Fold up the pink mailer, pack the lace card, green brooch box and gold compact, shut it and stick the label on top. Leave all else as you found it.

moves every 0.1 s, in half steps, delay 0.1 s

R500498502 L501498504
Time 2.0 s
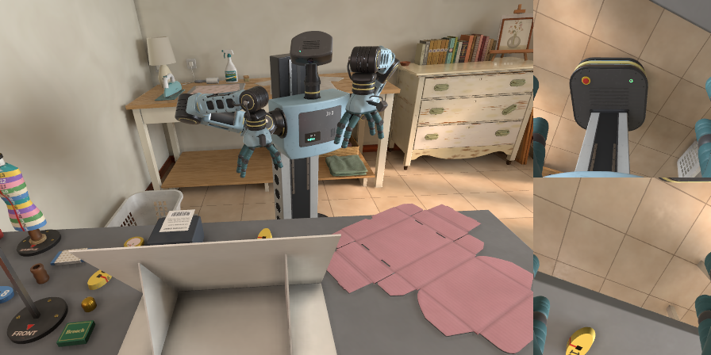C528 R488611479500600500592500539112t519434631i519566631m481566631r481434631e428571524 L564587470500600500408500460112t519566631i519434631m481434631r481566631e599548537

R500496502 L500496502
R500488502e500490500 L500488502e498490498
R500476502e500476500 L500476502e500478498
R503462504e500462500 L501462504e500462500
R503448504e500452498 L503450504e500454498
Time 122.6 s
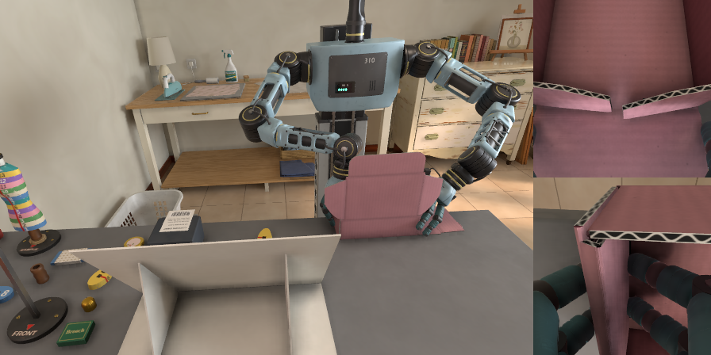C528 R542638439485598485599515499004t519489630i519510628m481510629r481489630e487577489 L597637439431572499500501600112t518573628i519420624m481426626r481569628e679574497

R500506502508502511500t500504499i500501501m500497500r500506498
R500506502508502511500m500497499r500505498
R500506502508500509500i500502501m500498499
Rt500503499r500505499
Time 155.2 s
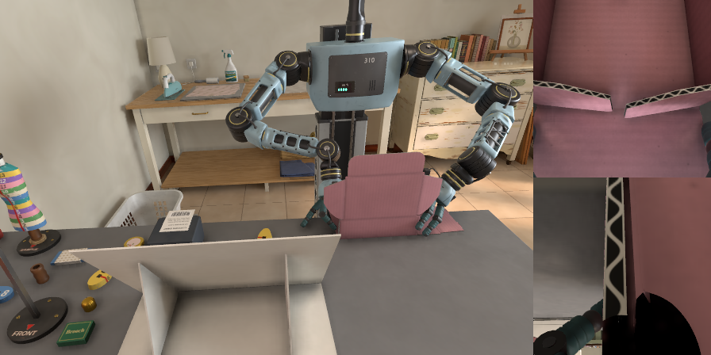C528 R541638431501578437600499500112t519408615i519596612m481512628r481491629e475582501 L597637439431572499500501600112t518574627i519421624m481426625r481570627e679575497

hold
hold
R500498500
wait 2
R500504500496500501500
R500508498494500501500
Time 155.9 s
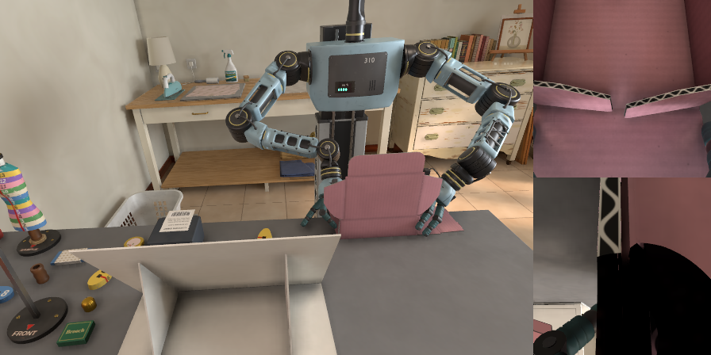C528 R541637430501574433600500500112t519408615i519596612m481512628r481490629e474582502 L597637439431572499500501600112t518574627i519421624m481426625r481570627e679575497

R500510498492500500500
R500514498490500500500
hold
Rr500504498
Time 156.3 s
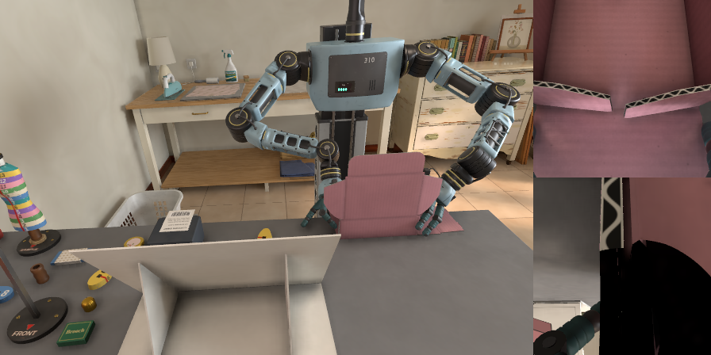C528 R541637430501572431600499501112t519408615i519596612m481512628r481490629e474582503 L597637439431572499500501600112t518574627i519420624m481426625r481570627e679575497

hold
hold
R499516496488502502500
R499520496
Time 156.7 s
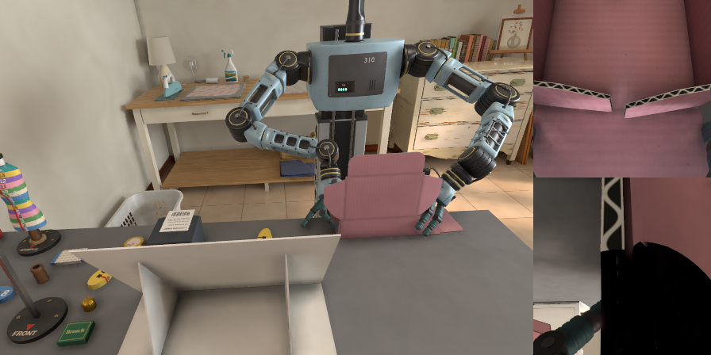C528 R541637430502573431600499501112t519408615i519596612m481512628r481490629e474582503 L597637439431572499500501600112t518574627i519420624m481426625r481570627e679575497

R499524496486502503500
R499526496484502503500e507512503
hold
hold
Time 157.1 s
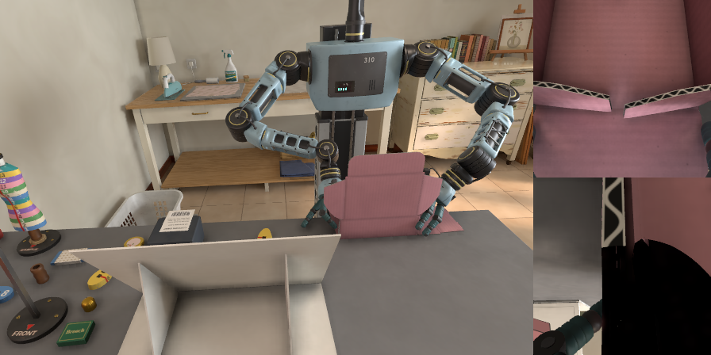C528 R541637430502572431600499502112t519408615i519596612m481512628r481490629e474582503 L597637439431572499500501600112t518574627i519420624m481426625r481569628e679575497

hold
hold
Rm500502500r500498500
hold
hold
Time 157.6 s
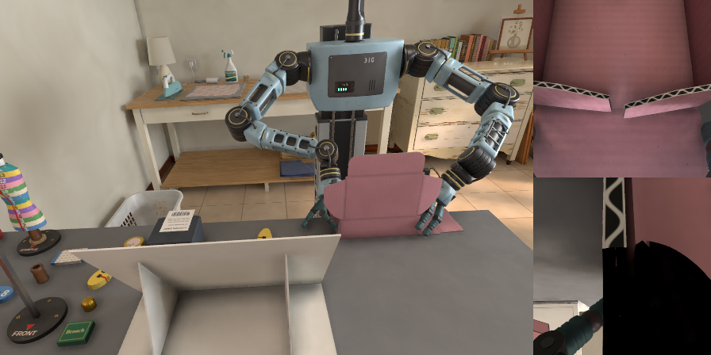C528 R542637430503572431600498502112t519408615i519596612m481512628r481488629e474582502 L597637439431572499500501600112t518574627i519420624m481426625r481569628e679575497

Rm500502500r500498500 L500510500
Rm500502499
hold
Rm500502499
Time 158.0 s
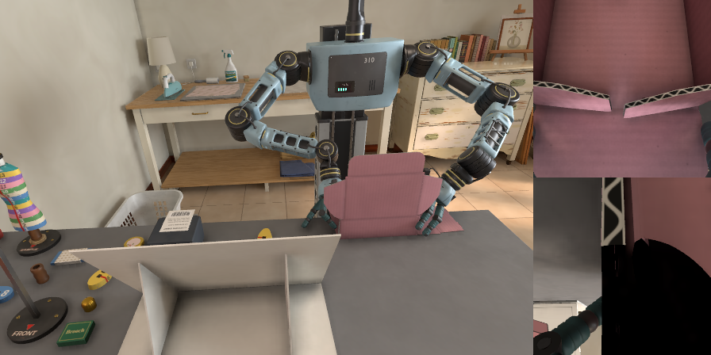C528 R542637430503572431600498503112t519408615i519596612m481515628r481486629e474582502 L597637439431572499500501600112t518574627i519420624m481426625r481569628e679575497

Rm500502499
Rr500501500
hold
Rm500498500
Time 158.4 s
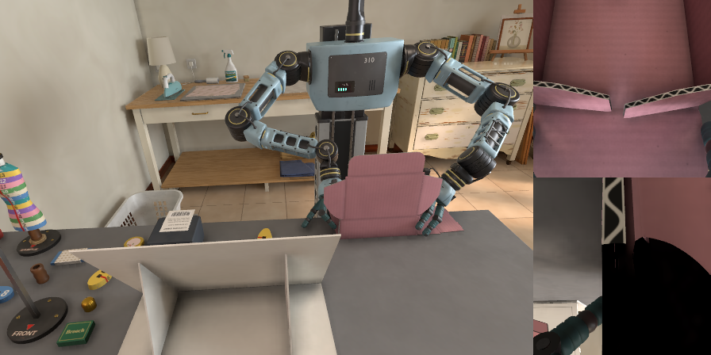C528 R542637430503572431600498503112t519408615i519596612m481519627r481486629e474582502 L597637439431572499500501600112t518574627i519420624m481426625r481569628e679575497

Rm500498501
hold
hold
R495516497493506503500m500497500
R496506499499506504500
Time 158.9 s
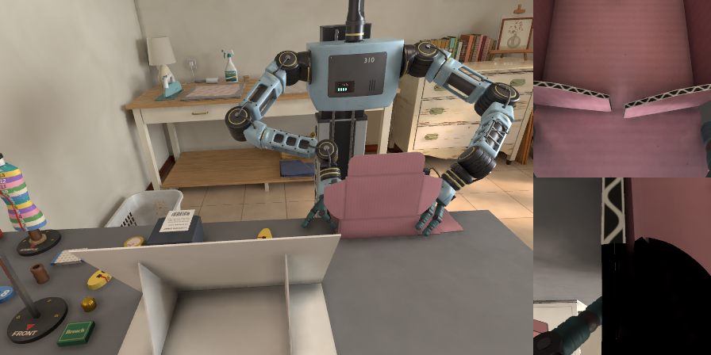C528 R542637430503572431600498503112t519408615i519596612m481518628r481487629e474582502 L597637439431572499500501600112t518574627i519420624m481426625r481569628e679575497

R496498501503506504500m500496499
R498492502505504503500
R498492502m500497499
Rm500498499
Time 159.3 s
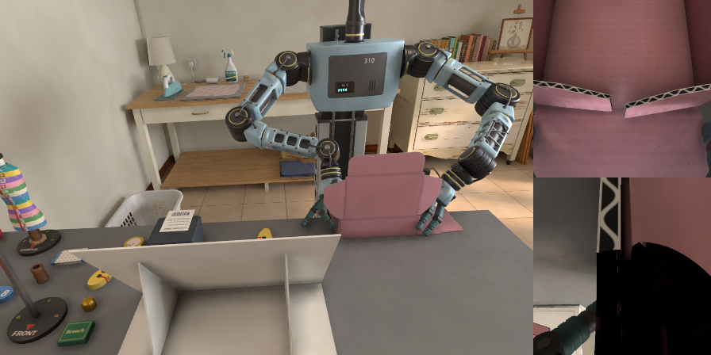C528 R541637430501576434600499501112t519408615i519596612m481517628r481487629e474581501 L597637439431572499500501600112t518574627i519420624m481426625r481570627e679575497

Rm500499499
hold
R498500500500500500500m500500499
Rm500499499
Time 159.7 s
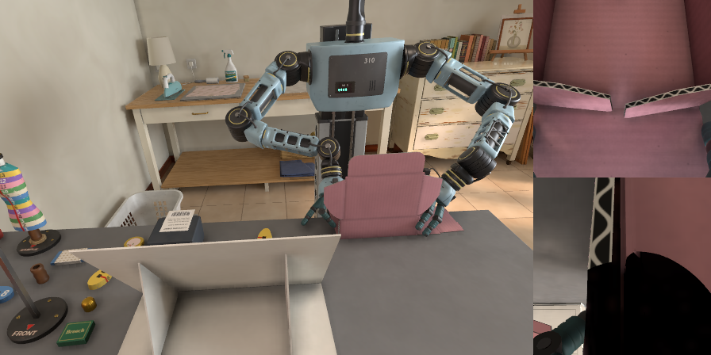C528 R541636430500575434600500500112t519408615i519596612m481518628r481487629e474581501 L597637439431572499500501600112t518574627i519420624m481426625r481570627e679575497

Rm500498499
Rm500496499
R500500500498506500500i500499501m500494498
R502500500498516500500m500493498
R504500499496520499500m500493498
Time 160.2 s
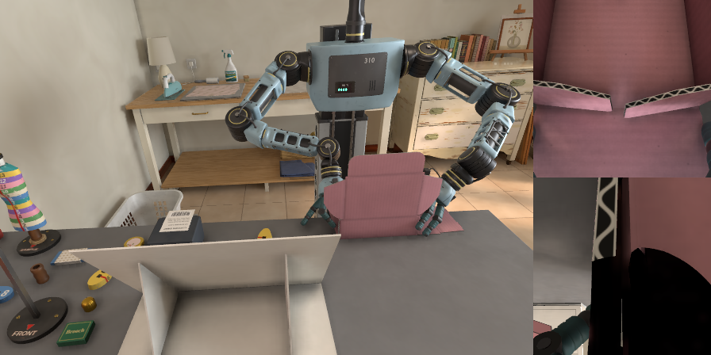C528 R541636430500575434600500500112t519408615i519596612m481519628r481487629e474581501 L597637439431572499500501600112t518574627i519420624m481426625r481570627e679575497

R504500499494516499500i500499501m500493498
hold
Rm500494498
Rm500495498
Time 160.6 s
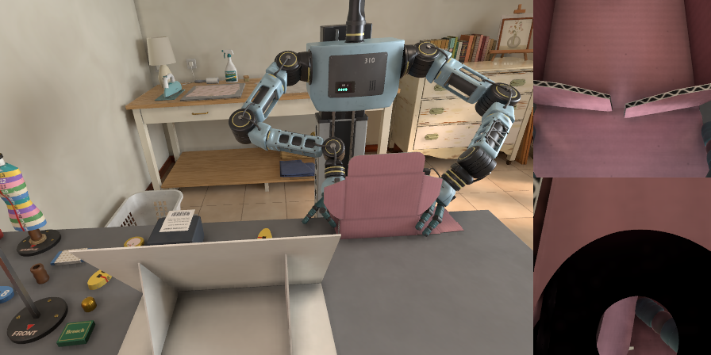C528 R542636430494574433600500491112t519408615i519595613m481516628r481487629e477583500 L597637439431572499500501600112t518574627i519420624m481426625r481570627e679575497

Rm500496498
hold
Rm500498499
Rm500497501r500504500
Rr500507497
R498500500m500495499r500507497
Rm500493497r500507497
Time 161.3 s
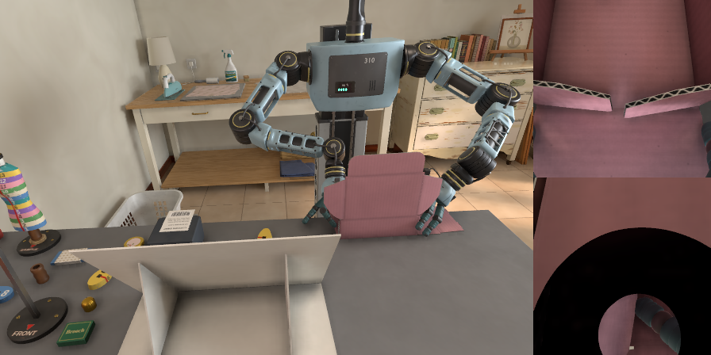C528 R542636430494573432600500491112t519408615i519594613m481516628r481489629e477583500 L597637439431572499500501600112t518574627i519420624m481426625r481570627e679575497

Rr500507497
Rr500507497
hold
hold
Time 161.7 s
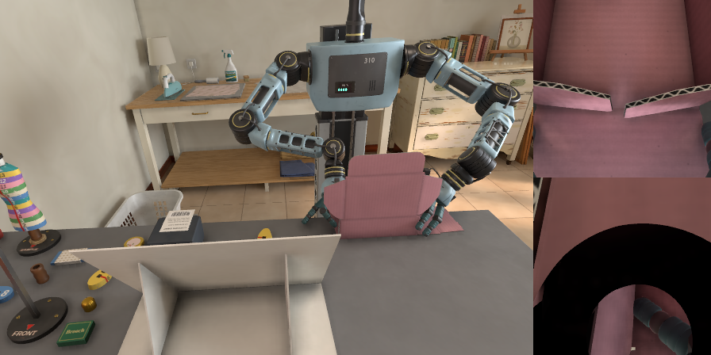C528 R542636430494573432600500491112t519408615i519594613m481515628r481490628e477583500 L597637439431572499500501600112t518574627i519420624m481426625r481570627e679575497

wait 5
R502498502
hold
hold
hold
Rm500497501r500505499
Rm500493498r500507497
Rm500493497
R500500500m500494497r500508496
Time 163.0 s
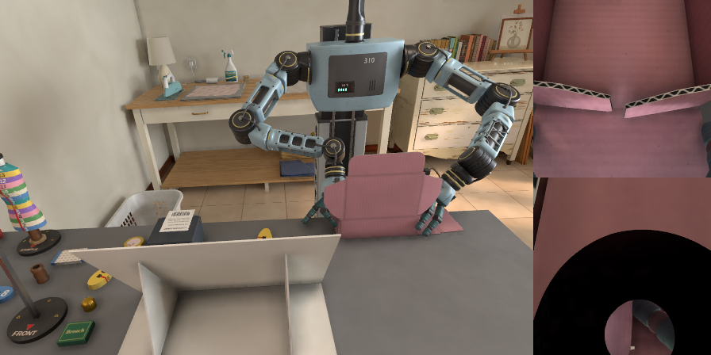C528 R542636430494573432600499491112t519408615i519594613m481514628r481490629e477583500 L597637439431572499500501600112t518574627i519420624m481426625r481570627e679575497

hold
hold
hold
hold
hold
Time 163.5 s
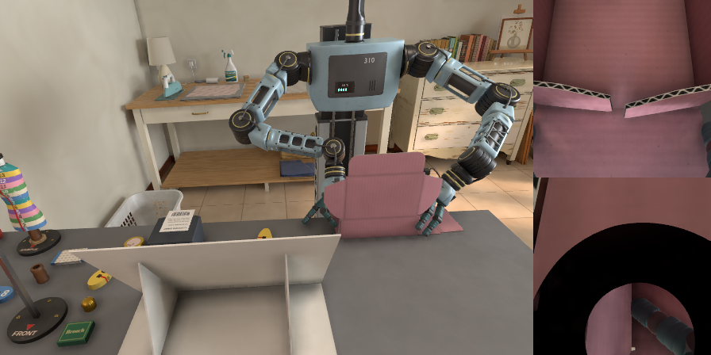C528 R542636430494573432600499491112t519408615i519594614m481513628r481490628e477583500 L597637439431572499500501600112t518574627i519420624m481426625r481570627e679575497

Ri500498502
R500502502
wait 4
Rm500488495r500513493
Rm500487494
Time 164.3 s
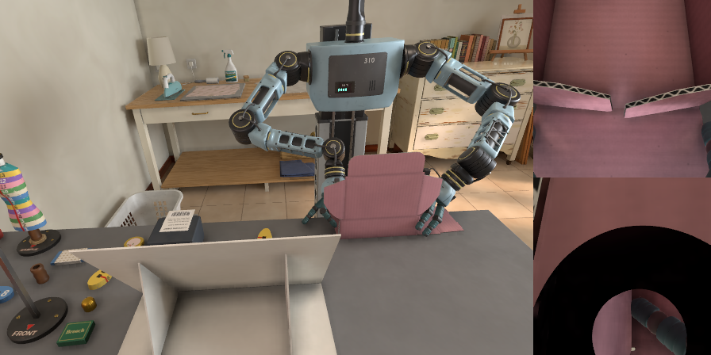C528 R542636430494573432600499491112t519408615i519592615m481513628r481491628e477583500 L597637439431572499500501600112t518574627i519420624m481426625r481570627e679575497

hold
Rm500489495
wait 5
R500506500498500500500
R500510500494500501500
R502516498492500501500
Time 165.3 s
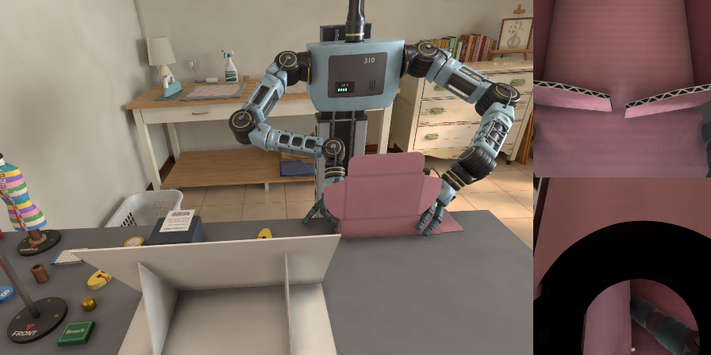C528 R542636430494573432600499491112t519408615i519592615m481512627r481491628e477583500 L597637439431572499500501600112t518574627i519420624m481426625r481570627e679575497

R502520498490500502500
hold
hold
R498518498
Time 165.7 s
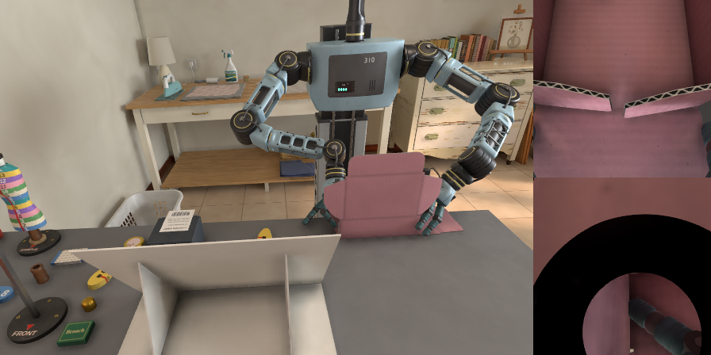C528 R542637430493571430599500490112t519408615i519592615m481510627r481490628e478584500 L597637439431572499500501600112t518574627i519420624m481426625r481570627e679575497

hold
hold
hold
R498520498492496500500
R497524496490496500500
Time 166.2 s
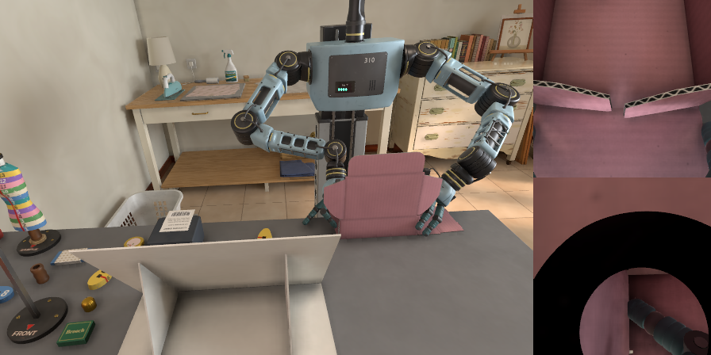C528 R542637430492571430599500489112t519408615i519592615m481510626r481489628e478585500 L597637439431572499500501600112t518574627i519420624m481426625r481570627e679575497

R497528496488496500500
R495532497488496500500
hold
hold
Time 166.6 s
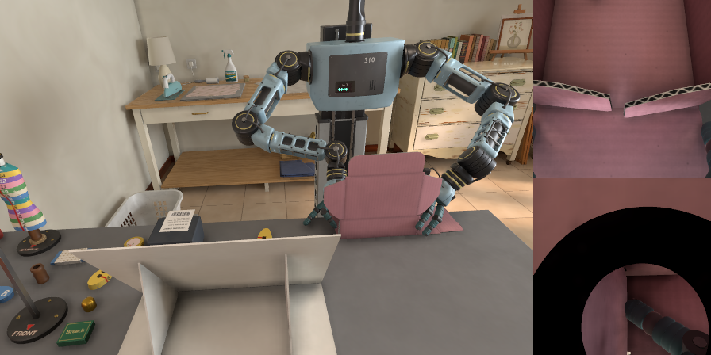C528 R543638430491569428599501489112t519408615i519592615m481508626r481488628e479585500 L597637439430572499500501600112t518574627i519420624m481426625r481570627e679575497

R493526497491496498500
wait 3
R494512499504496497500i500502498m500495498r500510496
R494502503513496495500
R494496503519494494500
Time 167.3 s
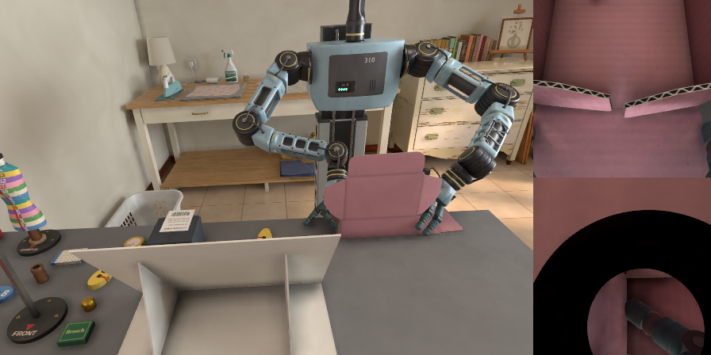C528 R543638430491571431599501489112t519408615i519593614m481508626r481488628e479585500 L597637439430572499500501600112t518574627i519420624m481426625r481570627e679575497

R494490503519490494500
R494492503515486495500
R494496503507484497500m500495498r500507497
hold
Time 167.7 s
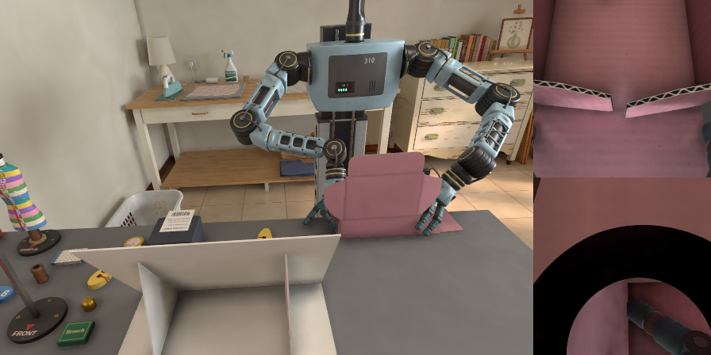C528 R542638431495578438600500492112t519408615i519594613m481510626r481488628e478583500 L597637439431572499500501600112t518574627i519421624m481426625r481570627e679575497

R496498503500492500500
hold
hold
hold
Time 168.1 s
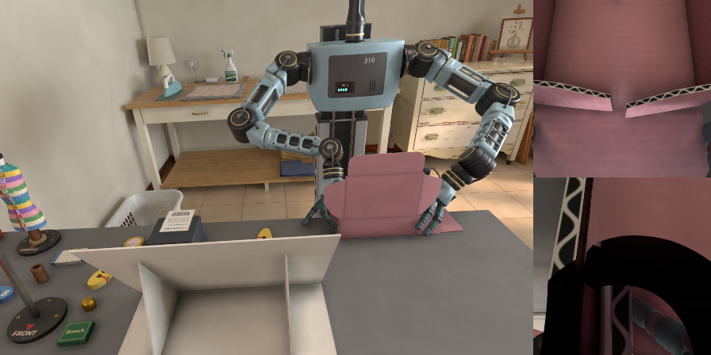C528 R542637431499579438600500498112t519408615i519594613m481510627r481489628e476582500 L597637439431572499500501600112t518574627i519421624m481427625r481570627e679575497

R500500500m500503499r500501500
Rr500501500
Rr500501500
Rm500503499r500501499
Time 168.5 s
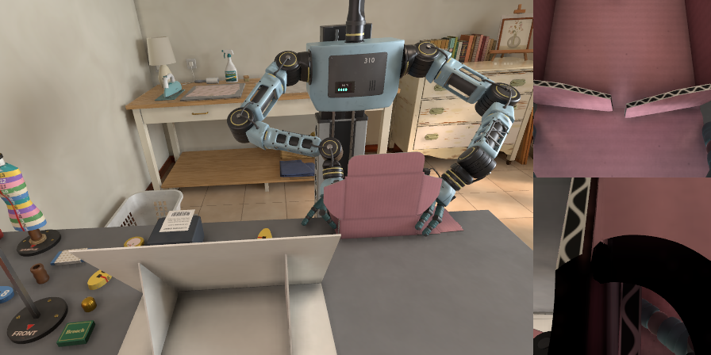C528 R542637431499579438600500498112t519408615i519594613m481514626r481488629e476582500 L597637439431572499500501600112t518574627i519421624m481426625r481570627e679575497

Rm500502499
hold
hold
hold
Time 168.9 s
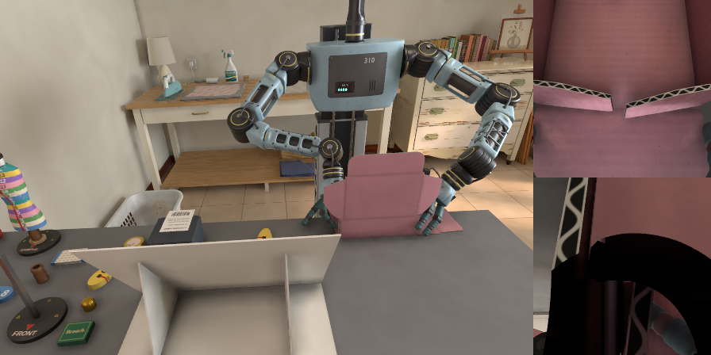C528 R542637431499579438600500498112t519408615i519594613m481517626r481488628e476582500 L597637439431572499500501600112t518574627i519421624m481426625r481570627e679575497

hold
R500504500i500498502m500494501
R500508500
R500510500498500500500m500494502
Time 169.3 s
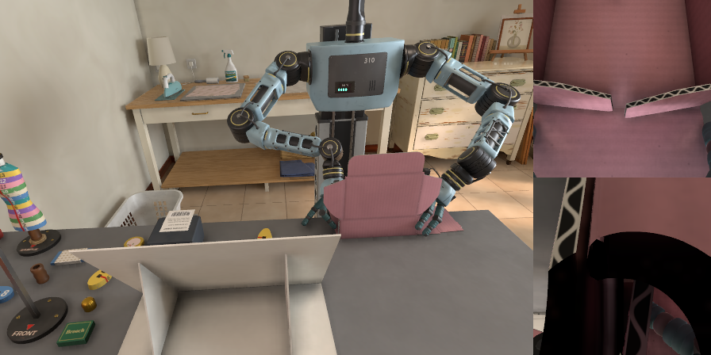C528 R542638431499579438600500498112t519408615i519593614m481515627r481487628e476582500 L597637439431572499500501600112t518574627i519421624m481426625r481570627e679575497

R498510500m500494501
R498510500m500495500
R498508500498500500500m500497498
hold
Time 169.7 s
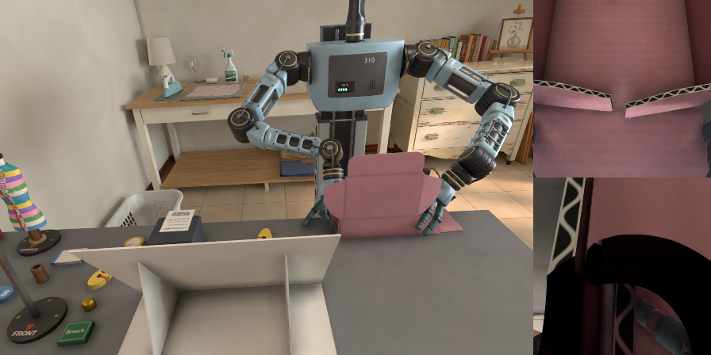C528 R542638431499579438600500498112t519408615i519592615m481512628r481487628e476582500 L597637439431572499500501600112t518574627i519421624m481426625r481570627e679575497

R498508498
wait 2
Rm500488494r500513494
Rm500487494
hold
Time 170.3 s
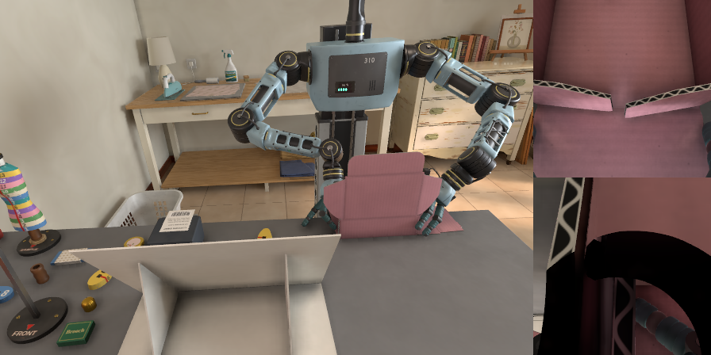C528 R542638431499579438600500498112t519408615i519592615m481511627r481488628e476582500 L597637439431572499500501600112t518574627i519421624m481426625r481570627e679575497

hold
Rr500512494
R498506500496500499500
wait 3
R497510496488500500500i500502498m500493497r500507497
R497512494482500501500
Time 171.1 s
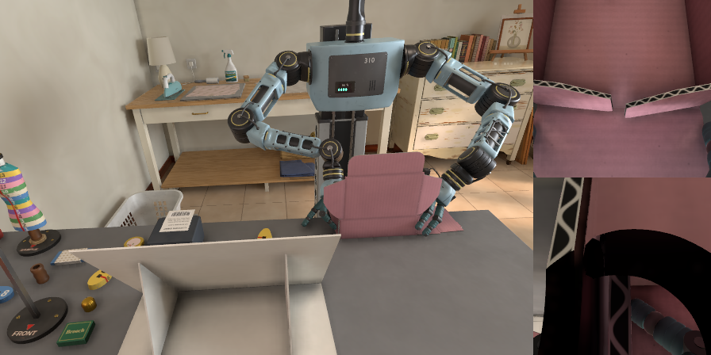C528 R542638431499579438600500497112t519408615i519592615m481510626r481489627e476582500 L597637439431572499500501600112t518574627i519421624m481426625r481570627e679575497

R497514494480500502500
R499518494482500501500
hold
Rr500507497
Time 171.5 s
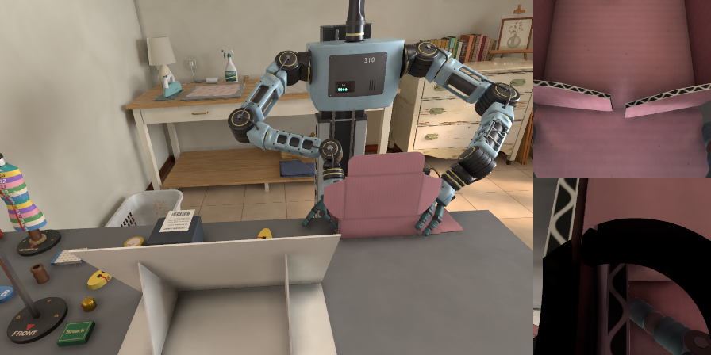C528 R542638430498576435600500497112t519408615i519594613m481510626r481488628e476583501 L597637439431572499500501600112t518574627i519421624m481426625r481570627e679575497

hold
R497520496486500501500
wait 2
R497524496
R497526494484500501500
R497528494480500502500
hold
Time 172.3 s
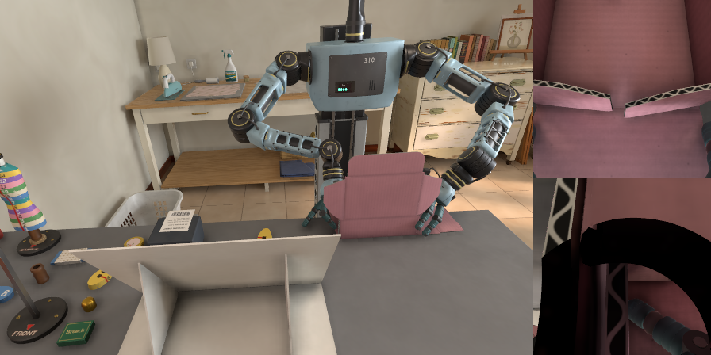C528 R542638430499576435600499498112t519408615i519594613m481509626r481488628e476583501 L597637439431572499500501600112t518574627i519421624m481426625r481570627e679575497

R495530495480502502500
hold
hold
hold
